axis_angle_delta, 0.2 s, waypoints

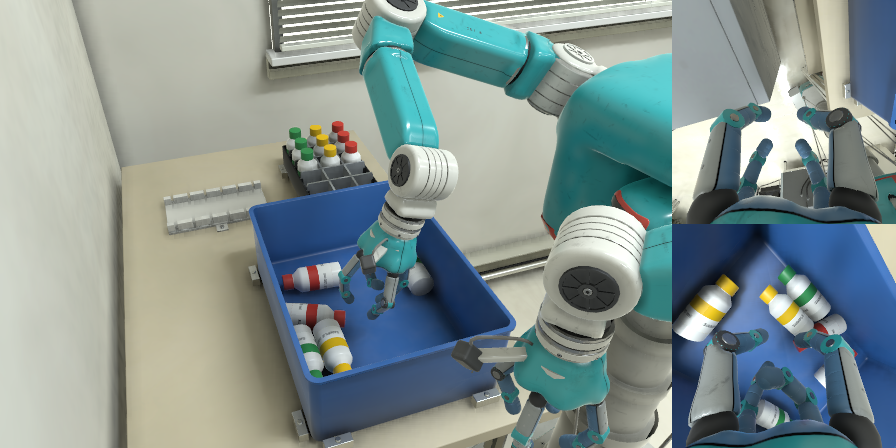R 492 -183 122, 33 -8 -94, -24 -97 0, 1, tips 0 -31 123, 25 0 123, 0 -17 79, -25 0 123. L 482 123 200, -1 1 -100, 27 -96 -1, 43, tips 0 28 123, 28 0 123, 0 -28 123, -28 0 123. Base. Camera 818 296 693, -40 -69 -60, -86 50 -1

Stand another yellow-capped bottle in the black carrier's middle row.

right position: 1.1 -0.3 -3.1; rotation: 0.79 -0.61 0.01 0.3; thumb: 0.0 0.0 0.0; index: 0.0 0.0 0.0; middle: 0.0 0.0 0.0; ring: 0.0 0.0 0.1
left position: 0.0 0.0 0.0; gripper: 4.2; thumb: 0.0 0.0 0.0; index: 0.0 0.0 0.0; middle: 0.0 0.0 0.0; ring: 0.0 0.0 0.0
base: 0.0 0.0 0.0
